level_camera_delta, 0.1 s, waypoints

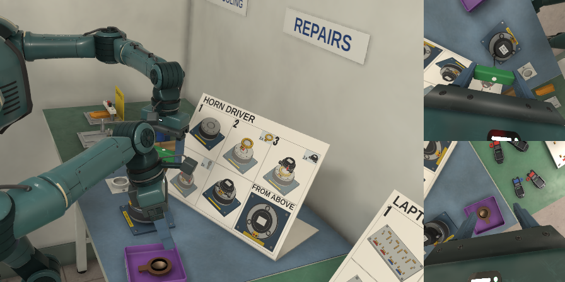R -38 559 768, 35 94 -1, 10 -4 -99, 80. L -75 532 1032, 0 100 0, -89 0 46, 75. Base. Camera 707, 4 42 91, 100 -9 0

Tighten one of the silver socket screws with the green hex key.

R500501500500499500500 L500506500500570500490 B500499500
